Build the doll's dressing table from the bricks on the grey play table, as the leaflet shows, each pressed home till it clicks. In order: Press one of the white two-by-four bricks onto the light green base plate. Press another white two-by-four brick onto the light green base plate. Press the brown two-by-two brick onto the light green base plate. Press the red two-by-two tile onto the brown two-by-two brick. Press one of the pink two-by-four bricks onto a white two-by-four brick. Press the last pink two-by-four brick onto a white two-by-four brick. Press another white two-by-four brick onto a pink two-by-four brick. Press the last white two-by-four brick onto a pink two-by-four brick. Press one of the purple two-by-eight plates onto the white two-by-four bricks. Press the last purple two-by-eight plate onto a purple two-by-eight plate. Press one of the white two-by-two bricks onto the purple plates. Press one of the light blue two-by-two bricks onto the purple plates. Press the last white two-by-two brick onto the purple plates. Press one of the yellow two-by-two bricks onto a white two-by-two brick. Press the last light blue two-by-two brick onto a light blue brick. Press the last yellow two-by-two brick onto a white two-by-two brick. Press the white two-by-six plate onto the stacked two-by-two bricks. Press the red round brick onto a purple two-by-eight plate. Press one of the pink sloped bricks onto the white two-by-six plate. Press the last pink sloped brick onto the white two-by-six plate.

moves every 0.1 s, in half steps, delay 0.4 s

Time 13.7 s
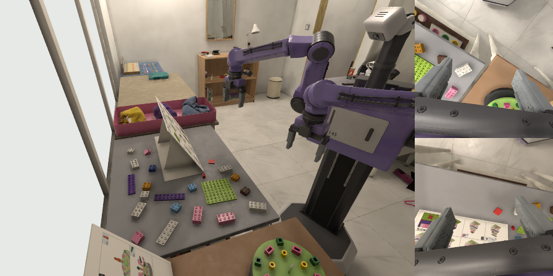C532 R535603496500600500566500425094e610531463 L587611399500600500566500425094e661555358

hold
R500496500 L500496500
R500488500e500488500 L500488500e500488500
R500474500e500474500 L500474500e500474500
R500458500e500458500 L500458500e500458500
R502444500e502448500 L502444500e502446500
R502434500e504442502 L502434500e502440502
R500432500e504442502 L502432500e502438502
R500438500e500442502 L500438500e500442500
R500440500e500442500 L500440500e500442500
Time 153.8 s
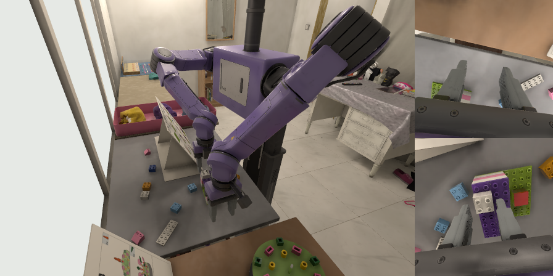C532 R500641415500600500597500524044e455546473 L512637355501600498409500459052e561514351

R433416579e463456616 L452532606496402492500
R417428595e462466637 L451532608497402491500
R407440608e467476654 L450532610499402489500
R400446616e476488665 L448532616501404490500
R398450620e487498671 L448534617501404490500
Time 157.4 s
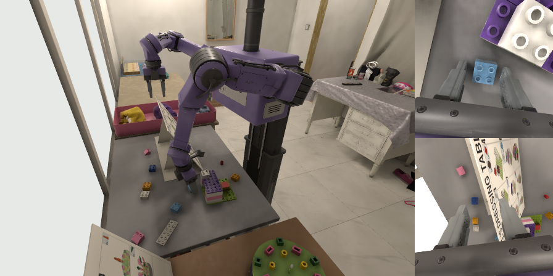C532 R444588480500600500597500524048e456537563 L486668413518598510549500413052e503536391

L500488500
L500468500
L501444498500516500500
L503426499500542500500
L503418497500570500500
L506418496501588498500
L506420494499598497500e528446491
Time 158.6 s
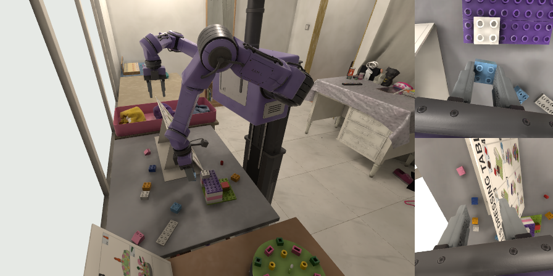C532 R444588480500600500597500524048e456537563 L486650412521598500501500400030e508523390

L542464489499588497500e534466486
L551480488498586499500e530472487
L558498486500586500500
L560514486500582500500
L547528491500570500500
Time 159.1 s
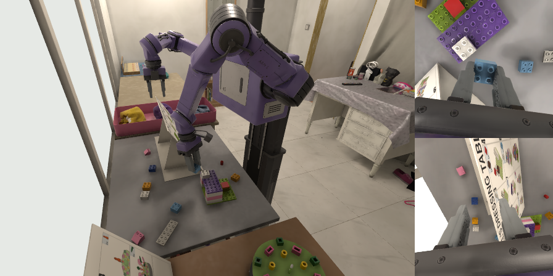C532 R444588480500600500597500524048e456537563 L490637410516598487438500421030e515513388

L532542494500552500500
L518540498501534498500
L506528500
L503514499500508500500
hold
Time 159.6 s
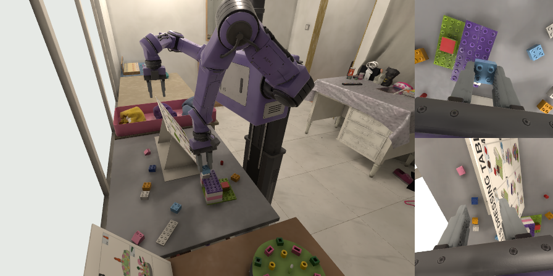C532 R444588480500600500597500524048e456537563 L501638408507598480406500466030e519509387

hold
hold
L499504497
L499512497
L499524497
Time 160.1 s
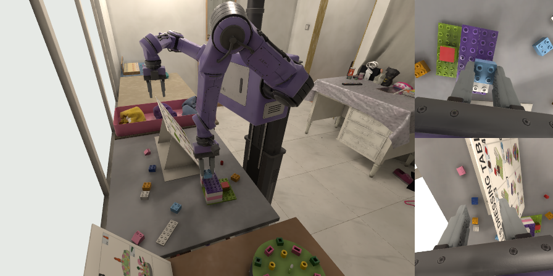C532 R444588480500600500597500524048e456537563 L502643407505598480403500476030e515512389

L501532498e478526508
L500530500e478526508
L499524502e483520507
L499518502e487516506
L499516502
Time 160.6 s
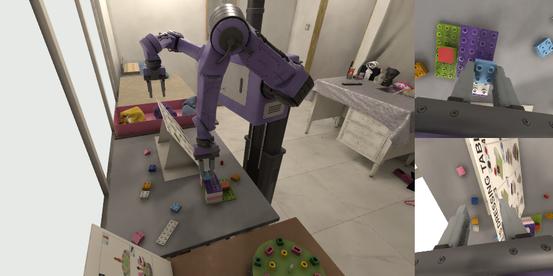C532 R444588480500600500597500524048e456537563 L502645407505598480403500476030e514513390

L499514502
L500514500
L500516500
L500518500
hold
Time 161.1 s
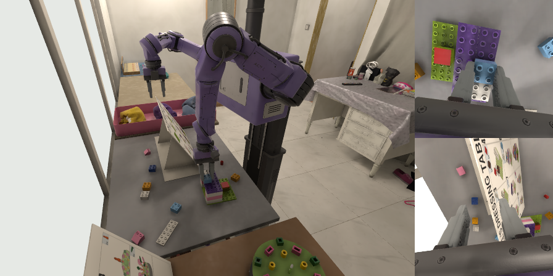C532 R444588480500600500597500524048e456537563 L502649407505598480403500476030e511517391

hold
L500508500
L500504500
hold
L500502500
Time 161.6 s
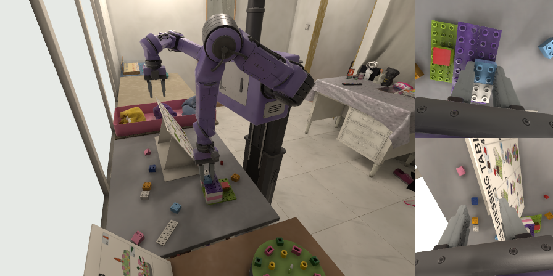C532 R444588480500600500597500524048e456537563 L502650407505598480403500476030e510518392

hold
hold
hold
L500500500
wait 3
L500500500500500500510
L500500500500500500509
hold
hold
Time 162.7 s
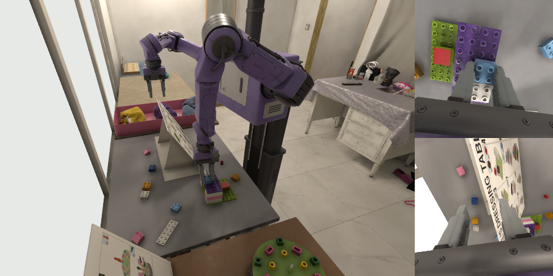C532 R444588480500600500597500524048e456537563 L502650407505598480403500476030e510517392

L500492500
L500470500
L498450499
L494436500
L482438498502502501512
L457454496504504501500
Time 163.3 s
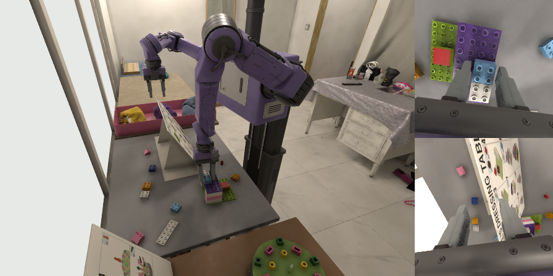C532 R444588480500600500597500524048e456537563 L502650407505598480403500476039e511517392

L424478493506508500500e512514451
L389502490508510501500e491544446
L363520487512514502500
L346532486514516503500
L340538486516518503500
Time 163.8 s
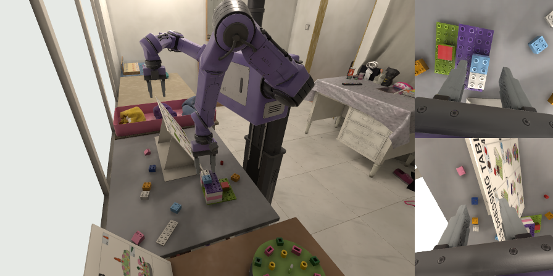C532 R444588480500600500597500524048e456537563 L499639407504598481403500477051e517510388

L338542485516518503500
L338544485516518503500e462620481
L340546486516516503500e461628495
L350548487514514503500e462632513
L375548489512512502500
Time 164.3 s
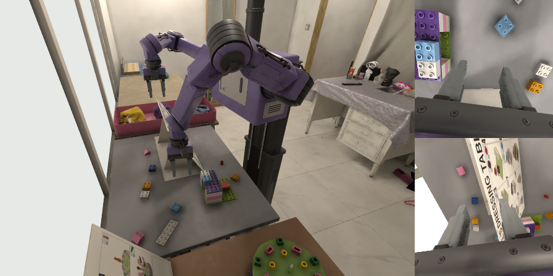C532 R444588480500600500597500524048e456537563 L474642405502599488401501486051e513523378

L408550492508510503500
L444550496
L473546499
L489532501
hold
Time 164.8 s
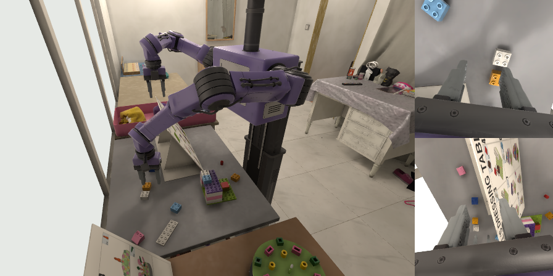C532 R444588480500600500597500524048e456537563 L443651402501600498400501497051e506547378

hold
hold
hold
L500508500
L500520500
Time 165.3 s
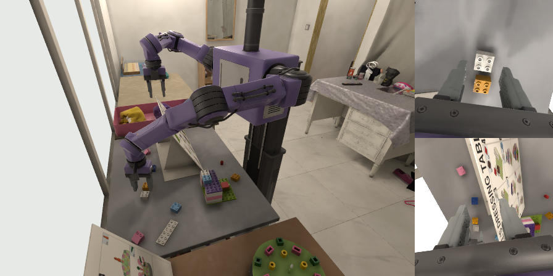C532 R444588480500600500597500524048e456537563 L437659402501600500400501499051e503558382

L503534499
L503544499
L502544501
L500538500
L500526500
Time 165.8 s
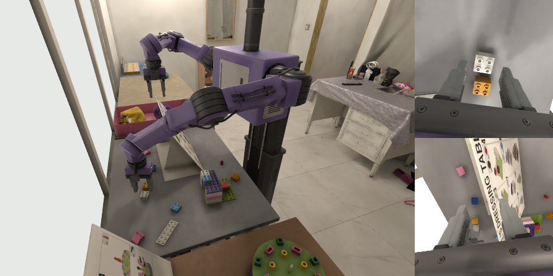C532 R444588480500600500597500524048e456537563 L436661402500600500400500499051e503559382

hold
hold
hold
hold
L500500500502500501460
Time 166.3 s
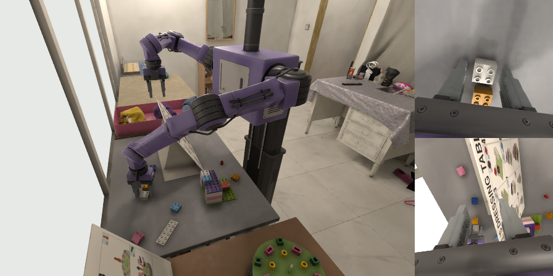C532 R444588480500600500597500524048e456537563 L437668402500600500400500499051e503565385

L500498500502500501460
L500498500500500500460
hold
L500500500500500500460
L500500500500500500490
L500488500500500500490
L500468500500500500490
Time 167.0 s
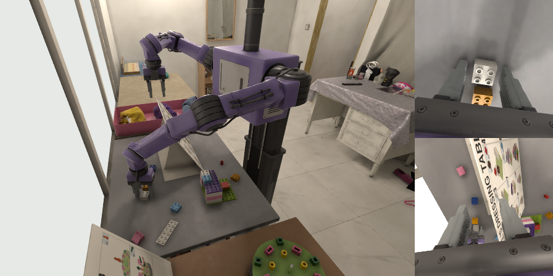C532 R444588480500600500597500524048e456537563 L437669402500600500400500499050e503565384

L504444499
L511430499500498500500
L532424498498496499500e515422461
L564428498501494498500
L598434497501490498500
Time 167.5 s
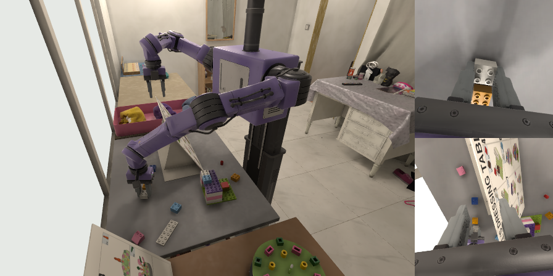C532 R444588480500600500597500524048e456537563 L436666401500600500400500499030e503564384

L628442495501488498500
L649448495501484498500
L662454496501484498500e566392455
L666458495501482498500e570400462
L666460495501482498500e573406470
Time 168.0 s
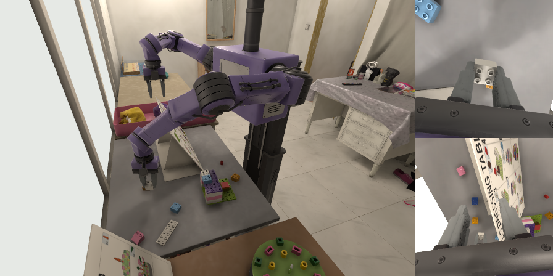C532 R444588480500600500597500524048e456537563 L446652401499600499400499496030e506548376

L664462494501482498500e572410480
L662464496501484496500e572416488
L649472497501486496500e563430496
L625484498501490498500e548448501
L589504498501492498500
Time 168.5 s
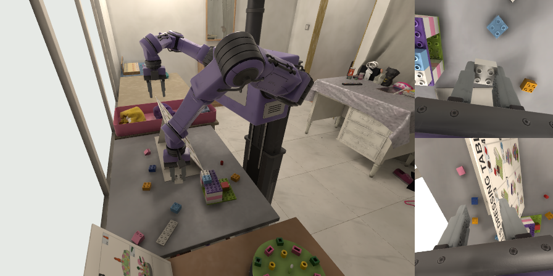C532 R444588480500600500597500524048e456537563 L477643400499600499401499485030e519526368

L551524498
L523532499
L506526500
hold
hold
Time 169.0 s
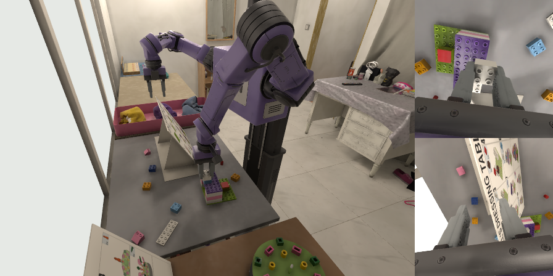C532 R444588480500600500597500524048e456537563 L502639400499600500403499477030e530513367

hold
hold
L501504498
L499512497498500499500
L501524498
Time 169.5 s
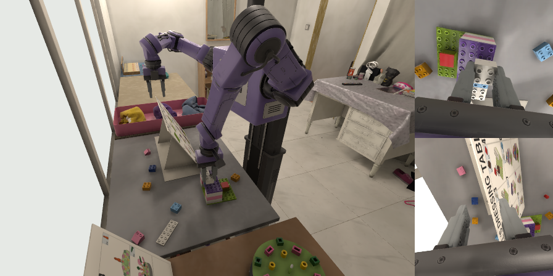C532 R444588480500600500597500524048e456537563 L504643400500600500403500476030e528514368

L501532498
L500530500
L499524502
L499518502
L499514502
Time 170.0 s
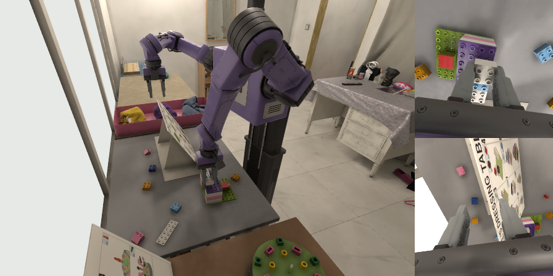C532 R444588480500600500597500524048e456537563 L504645399500600500403500476030e526515368

L500514500
L500514500
L500514500
L500518500
hold
